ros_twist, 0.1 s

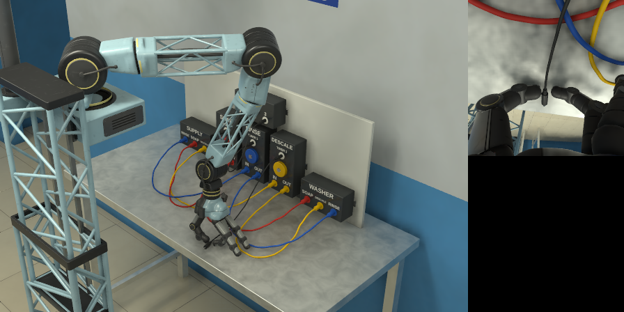R 371 -173 4, -13 -10 -99, 25 -97 6, 16, tips 0 -20 157, 30 124 157, 0 19 160, -30 125 157. Camera -898 -1564 1382, 62 62 -48, 71 -71 0

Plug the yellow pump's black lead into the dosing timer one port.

twist: {linear: {x: 0.000, y: 0.000, z: 0.000}, angular: {x: 0.00, y: 0.00, z: 0.00}}
gripper: {position: 0.017}
thumb: {thumb_x: 0.000, thumb_y: 0.000, thumb_z: 0.000}
index: {index_x: 0.000, index_y: 0.000, index_z: 0.000}
middle: {middle_x: 0.000, middle_y: -0.015, middle_z: 0.000}
ring: {ring_x: 0.000, ring_y: 0.000, ring_z: 0.000}
